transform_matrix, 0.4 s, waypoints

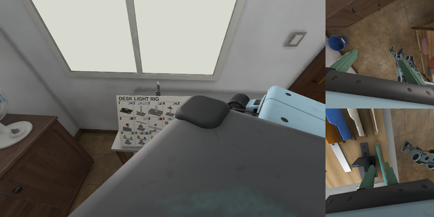R 83 -542 916, 0 0 -100, -61 79 0, 26. L 347 479 1215, 0 0 -100, 0 -100 0, 110. Base. Head -49 43. Camera 77 -62 1440, 48 -55 -68, -75 -66 0
right matrix: -0.789 -0.615 -0.001 0.083 -0.615 0.789 -0.003 -0.542 0.003 -0.002 -1.000 0.916; gripper: 0.026
left matrix: 1.000 0.002 0.001 0.347 0.002 -1.000 0.002 0.479 0.001 -0.002 -1.000 1.215; gripper: 0.110
base: 0.000 0.000 0.000
head: -0.850 0.751

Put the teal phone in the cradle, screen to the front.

right matrix: -0.789 -0.615 -0.007 0.081 -0.615 0.789 0.004 -0.540 0.003 0.007 -1.000 0.868
head: -0.849 0.751
